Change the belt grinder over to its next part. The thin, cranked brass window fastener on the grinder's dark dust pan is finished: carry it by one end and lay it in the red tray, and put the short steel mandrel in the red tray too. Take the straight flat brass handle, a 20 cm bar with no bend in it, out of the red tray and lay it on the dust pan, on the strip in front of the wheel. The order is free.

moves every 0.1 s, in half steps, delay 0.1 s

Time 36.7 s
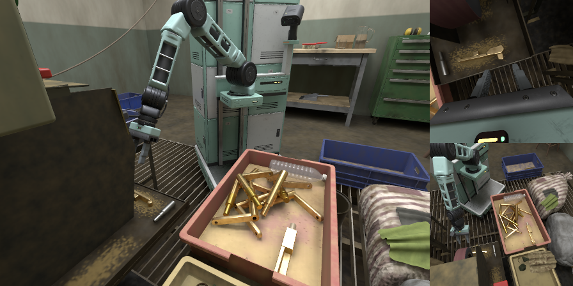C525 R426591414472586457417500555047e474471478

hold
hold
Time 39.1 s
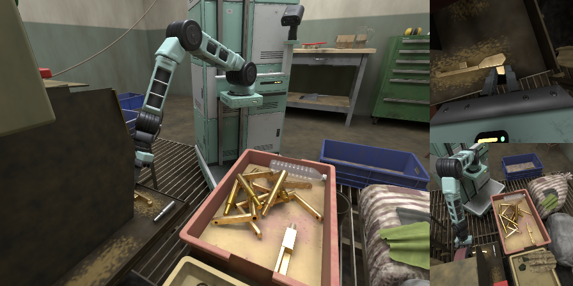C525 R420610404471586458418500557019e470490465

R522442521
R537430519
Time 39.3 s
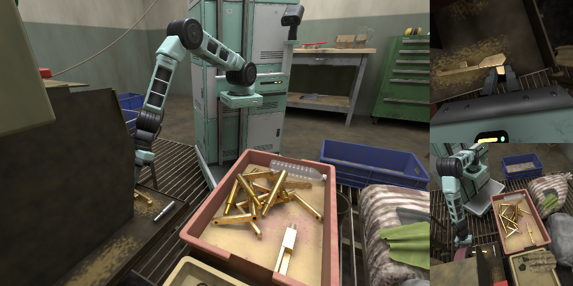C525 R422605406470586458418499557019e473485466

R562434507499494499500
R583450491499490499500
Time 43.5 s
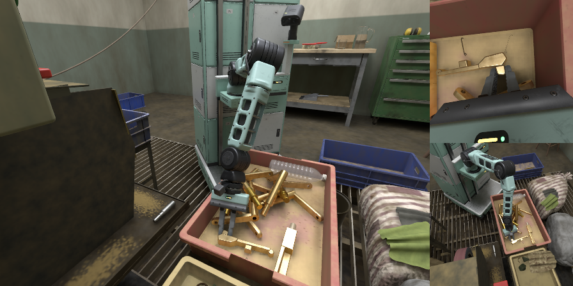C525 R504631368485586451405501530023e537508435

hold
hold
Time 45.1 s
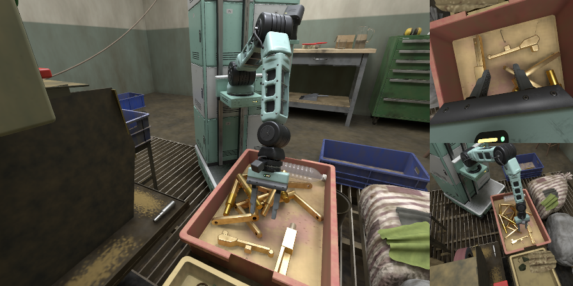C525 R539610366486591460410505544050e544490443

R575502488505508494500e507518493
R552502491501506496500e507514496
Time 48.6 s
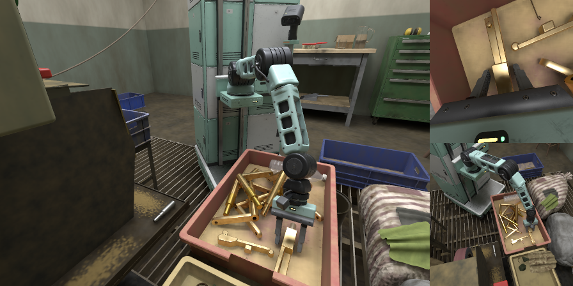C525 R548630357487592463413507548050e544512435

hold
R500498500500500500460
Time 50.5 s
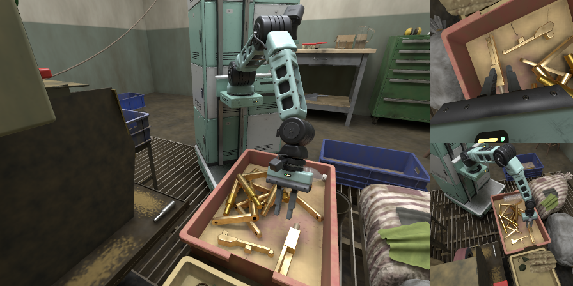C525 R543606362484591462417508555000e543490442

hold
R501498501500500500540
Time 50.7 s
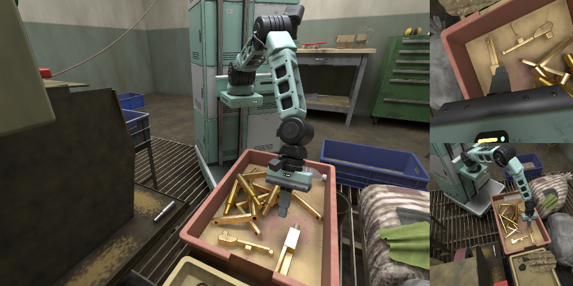C525 R542606362484591462417508555000e542490442

R501498501500500500540
R500498500500500500540
R499496501500500500540
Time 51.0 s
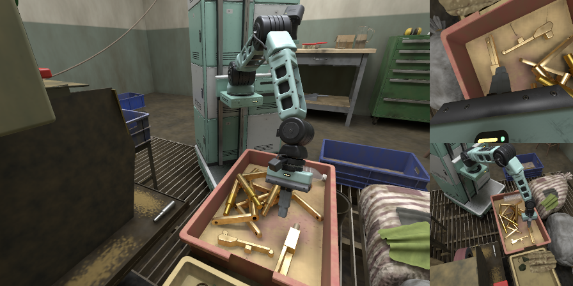C525 R543606362484591462417508555021e542490442

R499496501500500500514
hold
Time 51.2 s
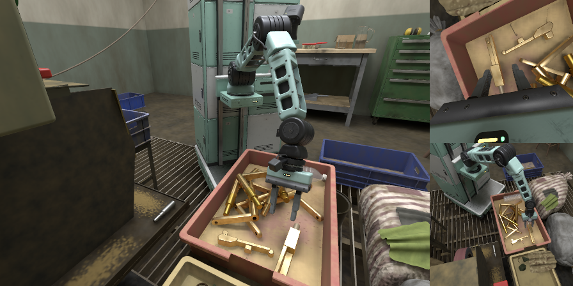C525 R542606362484591462417508555050e542490442

hold
R507506501500500503500
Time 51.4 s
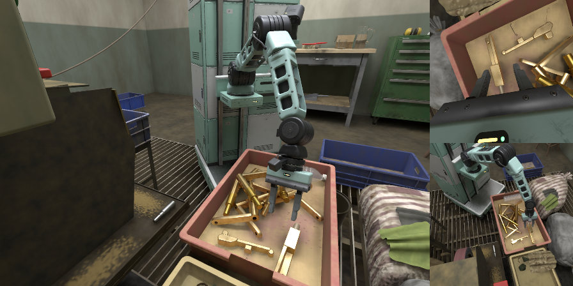C525 R542606362484591462417508555050e542490442

R518520501502498504500
R535538498502496507500
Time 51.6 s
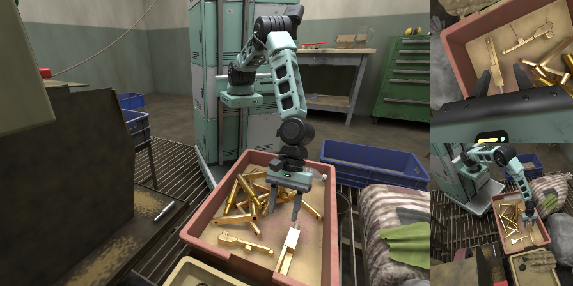C525 R545608362483591463417506555050e544492442

R545554496503496511500
R542560493503496511500
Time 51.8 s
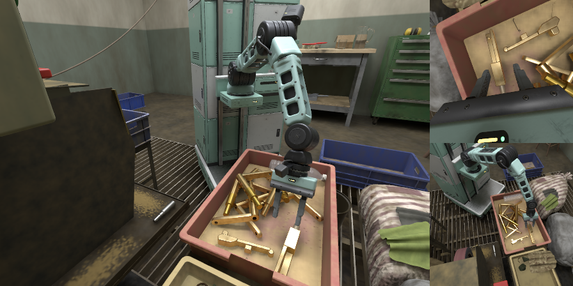C525 R548613361480591463416504554050e548497440

R527560489
R507554484500500503500
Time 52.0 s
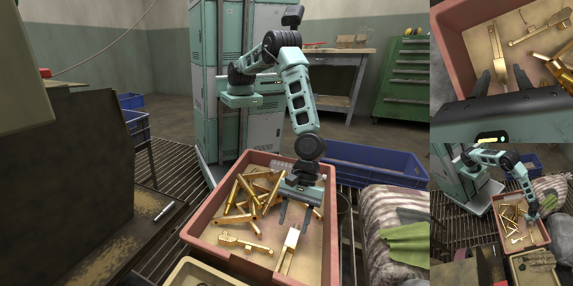C525 R551619360478591464415500553050e551503439

R497550483
R491540486
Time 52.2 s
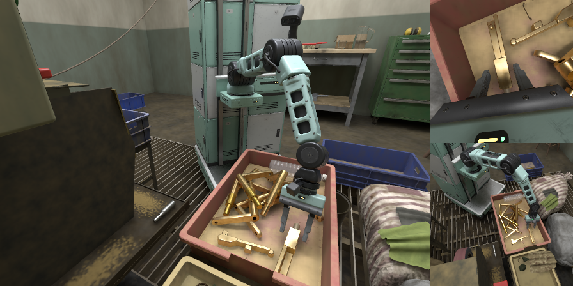C525 R551625358477591465415500553050e552509437

R491528489
R496518493
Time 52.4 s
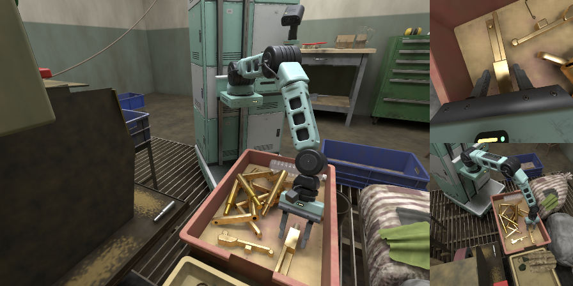C525 R550628357478591464415500553050e551513436

R497510494
hold
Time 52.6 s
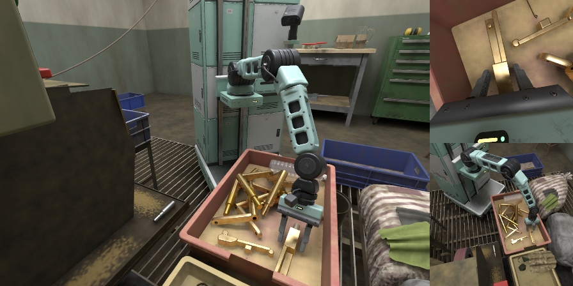C525 R550629357478591464415500553050e550514436

hold
R501498501500498500460
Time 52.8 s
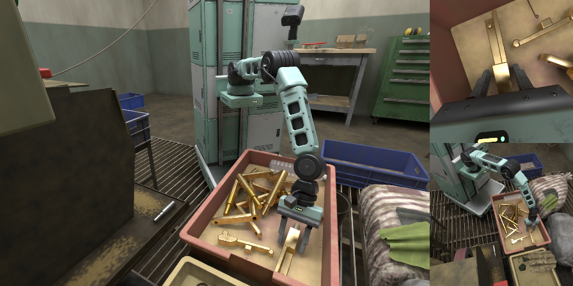C525 R550629357478591464415500553050e550515436

R500498500500498500460
R500498500500500500460
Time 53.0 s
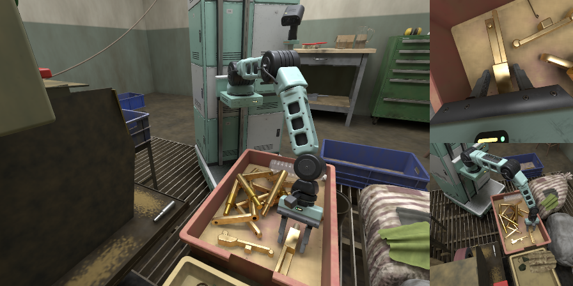C525 R550630357478591464415500553050e550515436

hold
hold
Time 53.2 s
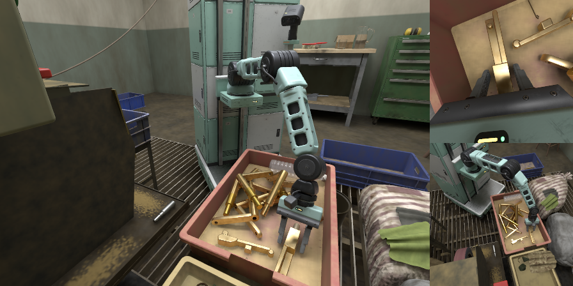C525 R550630357478591464415500553031e550515436

R501498501499500501466
hold
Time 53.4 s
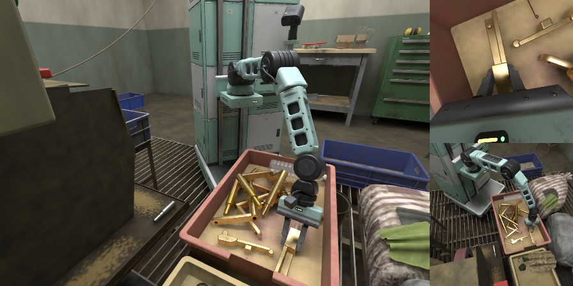C525 R550630357478591464415500553032e550515436

hold
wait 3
R502478504500500500500
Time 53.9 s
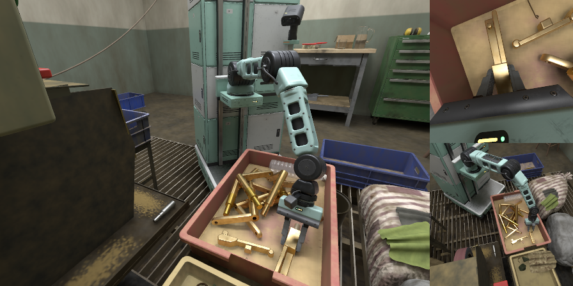C525 R550630357477591464415500553032e551515436

R504458507
R504426507
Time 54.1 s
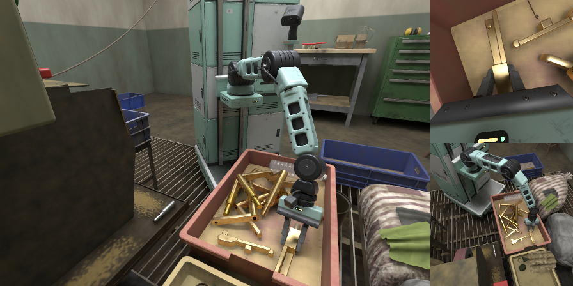C525 R550629357478591465415500553032e550512436

R502408510
R491396516497504500500e498414523
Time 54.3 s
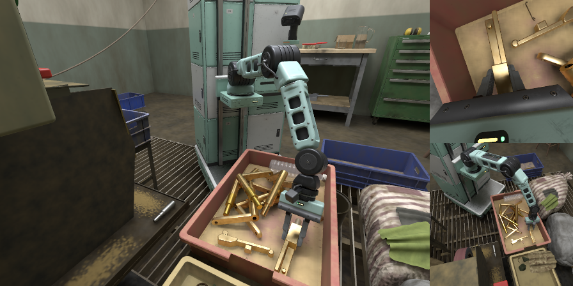C525 R550622358478591465415500553032e550505438

R474404522497510500500e497418527
R448422526493522499500
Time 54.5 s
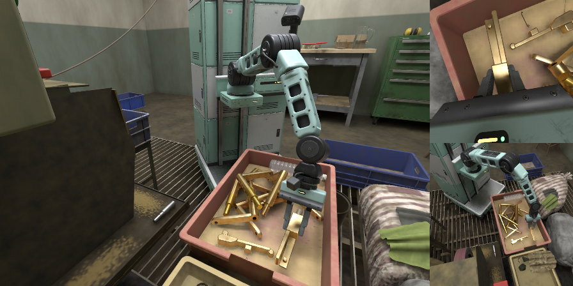C525 R549612360477591465416500554032e549497441

R429442529492532500500
R413456531490538499500
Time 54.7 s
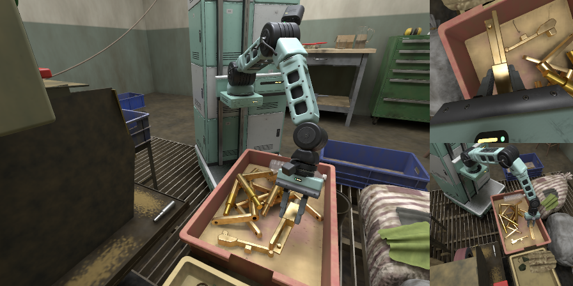C525 R541605363474590465423502564032e549491443

R409460532490538499500
R402464534490538499500
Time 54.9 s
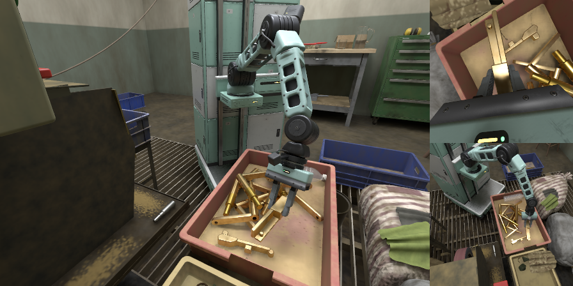C525 R535602365471589465430505571032e548487445

R405464534490538499500e475468512
R403468535490540499500e472472509
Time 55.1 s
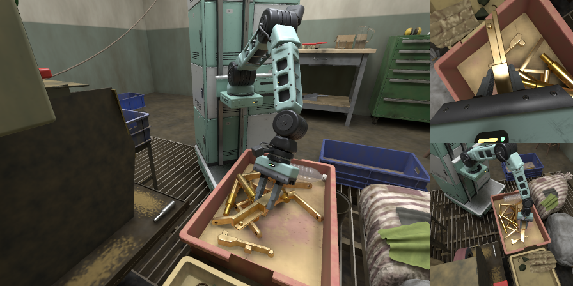C525 R525599369467588467440507579032e546484446

R402468534490540499500e475476509
R401472535490538499500e482482508
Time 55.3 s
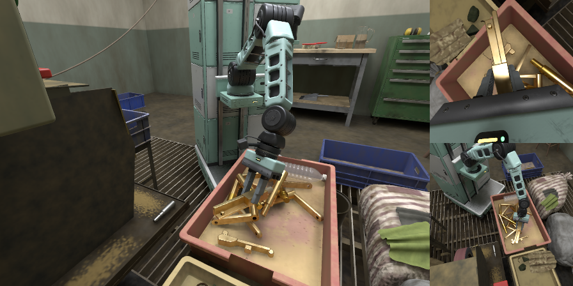C525 R513596373462587469455511588032e543481447

R403474535490538499500e472484506
R402478537490540499500e461486504
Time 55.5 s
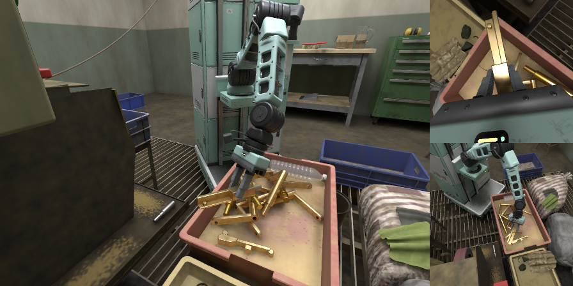C525 R503595376459587472467515593032e540479448

R402478534490538499500e462490503
R401484535490538499500
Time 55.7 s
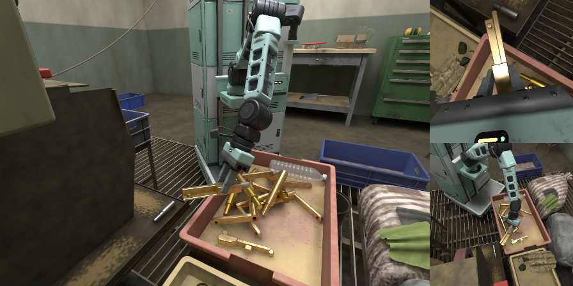C525 R496593378457586474476517596032e536478448

R401488535490538499500e459498500
R405490534490538499500e449500499
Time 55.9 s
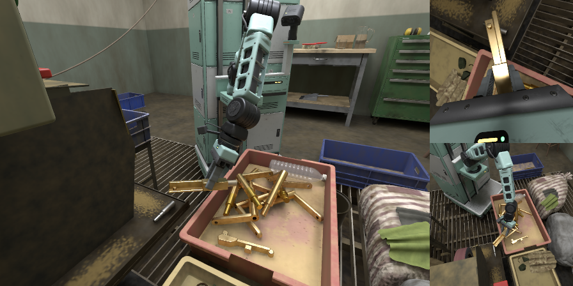C525 R483593383454586478493521597032e532478448

R401492535490538499500e448504497
R401496535490538499500
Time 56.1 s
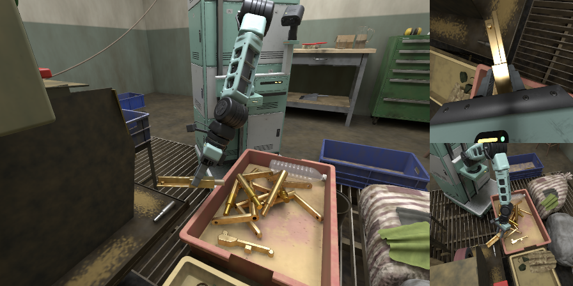C525 R476592385452586481503523597032e526478448

R403500535490538499500e443512496
R405502534492538500500
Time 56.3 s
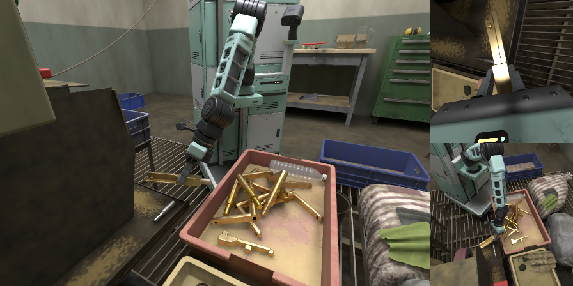C525 R466593388451586484516526595032e521479448

R409502532492536500500
R423502529493532499500
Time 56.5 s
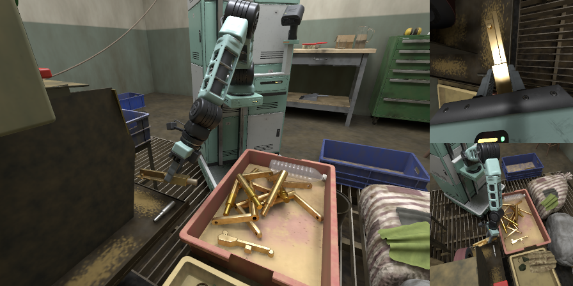C525 R456594392449585489528529591032e515481447

R438498524493524499500
R461496515494516500500e463506507
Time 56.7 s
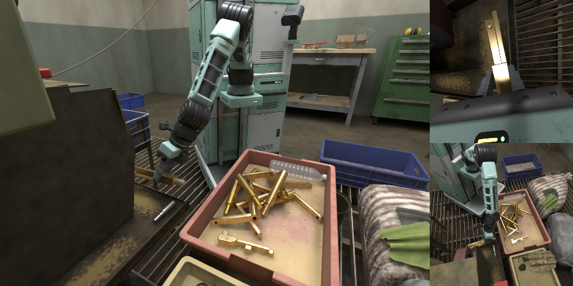C525 R447595395449586492540531586032e511482448

R473494511496510502500e470504505
R485494505499506501500e480504503
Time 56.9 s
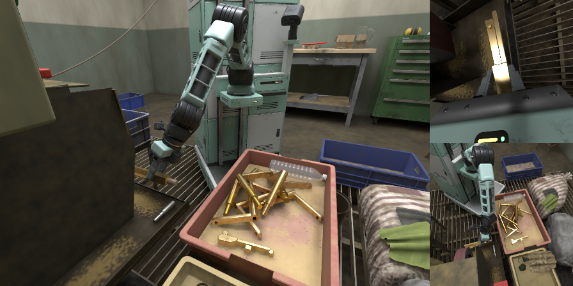C525 R445595396449586493542532585032e507483448

R492492503499504501500e492502500
R497494503e499502499
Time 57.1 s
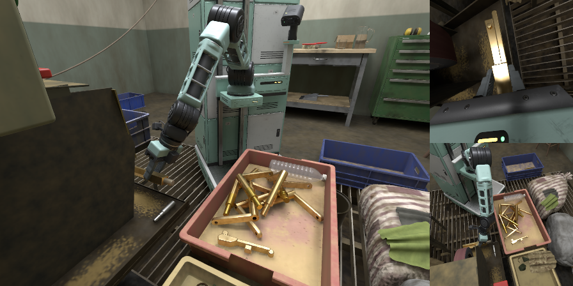C525 R443595396449586494544533584032e506483449

Re501500499
R500492503500500500500
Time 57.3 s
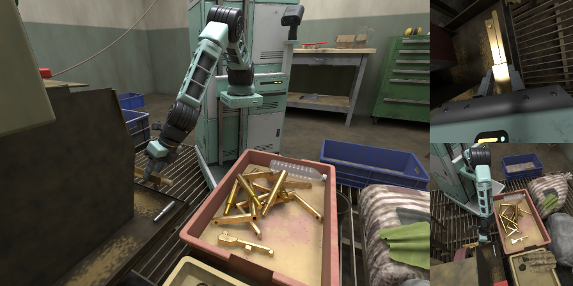C525 R443595396448585494545533583032e506483448

R501492501
hold
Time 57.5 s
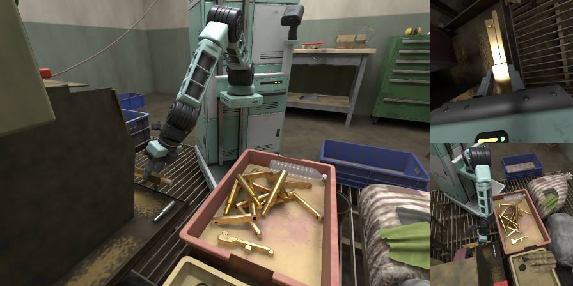C525 R442595396449586494545533583032e505483449

R497500497
R483516492
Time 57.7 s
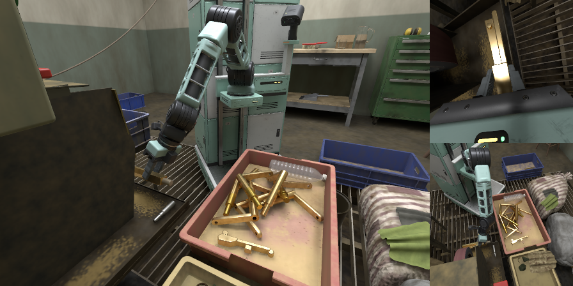C525 R442596396449586494545533583032e505483449

R471532487
R466540484
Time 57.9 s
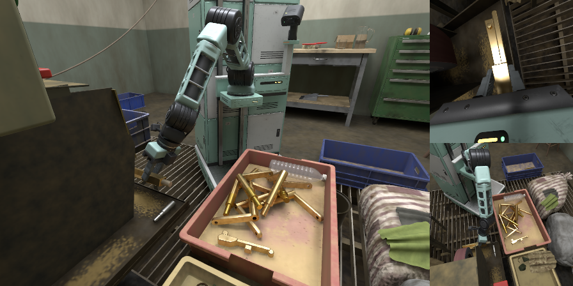C525 R440598395449586494545533583032e503487447

R468536487
R477526492
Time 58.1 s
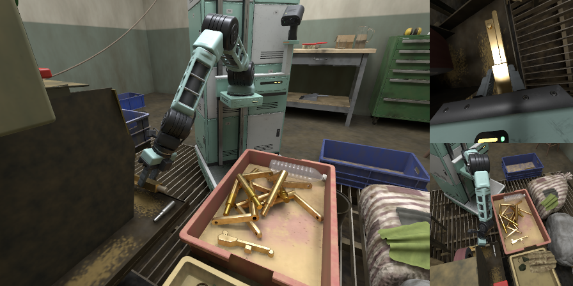C525 R436604393449586494545532583032e500492446

R484516496
R491506497
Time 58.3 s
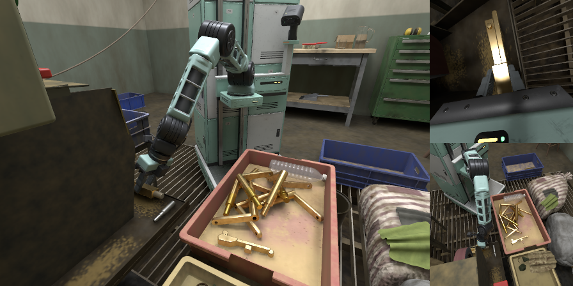C525 R434607392449586494545533583032e499495445

R494506500500500500515
hold
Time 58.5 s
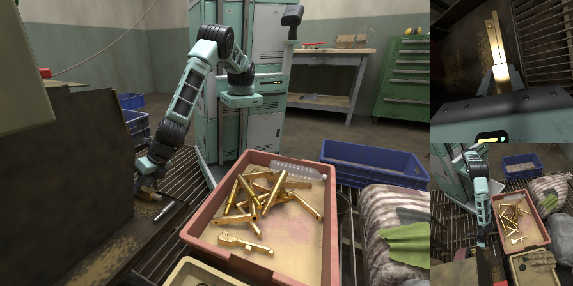C525 R434608392449586494545532583032e498496445

hold
hold
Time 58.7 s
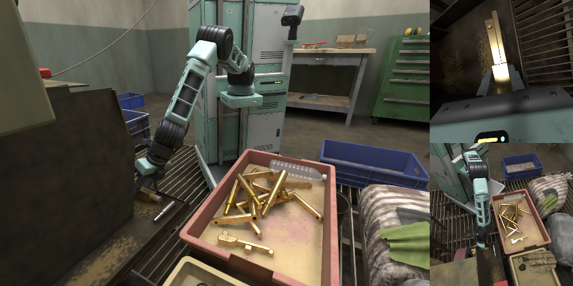C525 R433607392449586494545533583047e498496445

hold
hold
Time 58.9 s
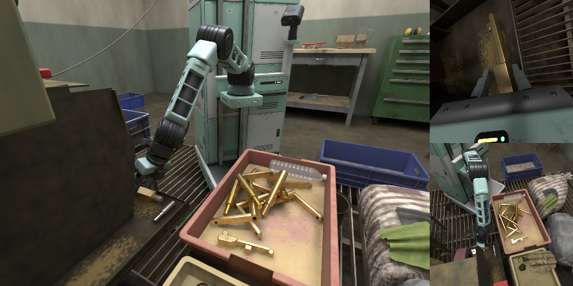C525 R433608392449586494545533583047e498496445

hold
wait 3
R501496501
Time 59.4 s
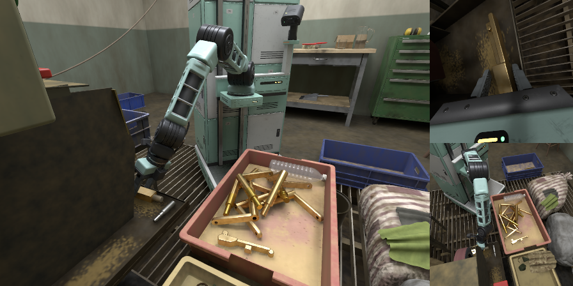C525 R434608392449586494545532583047e498496445

hold
R503496500
hold
R501496501
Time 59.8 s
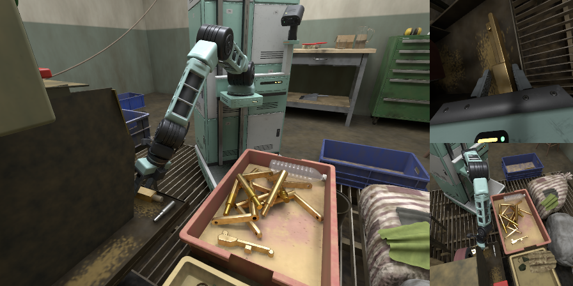C525 R434608392449586494545532583047e498496445

hold
R506488503
R514472502
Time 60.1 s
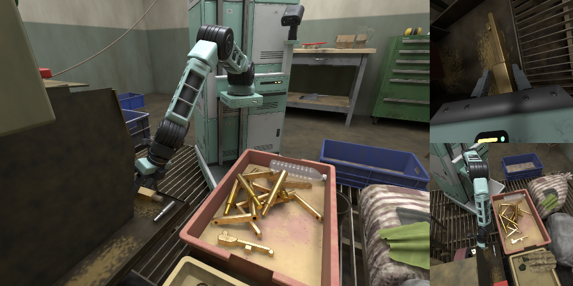C525 R434608392449586494545532583047e498495445

R527458503500498500485
R537452505501492501500
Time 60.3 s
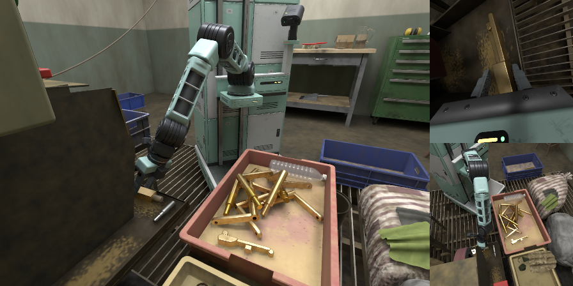C525 R436603393449586494544532583047e500492446

R538458503504482501500
R533468500507470501500
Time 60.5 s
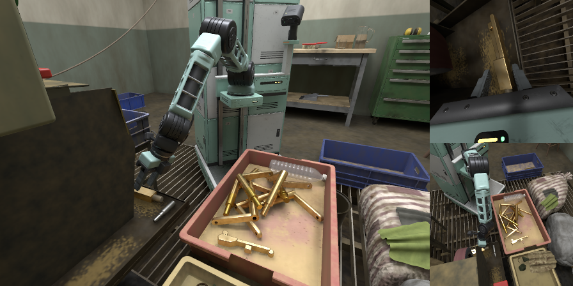C525 R440599393449586492540532586032e503487447

R525480499509464503500
R525486499509462503500
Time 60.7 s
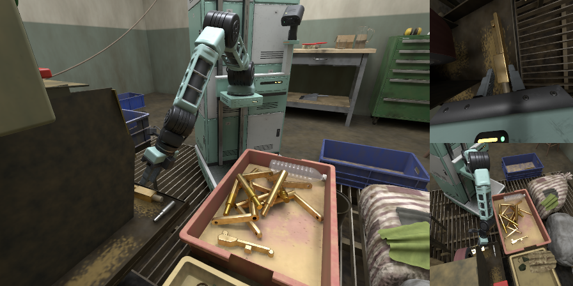C525 R443597393449586488529529591032e504484448

R525488499509460503500
R524490501509460503500
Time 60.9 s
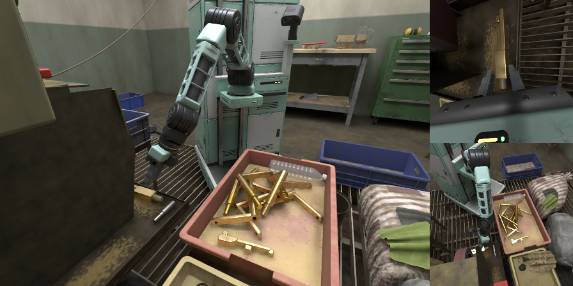C525 R445596392451585484516527595032e505482449

R524490498509460503500e512482508
R523490497509462503500
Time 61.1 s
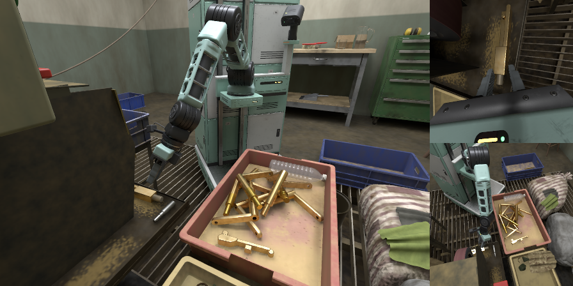C525 R447596392452585481505525597032e506480450

R521492495509462503500
R520492497509462503500
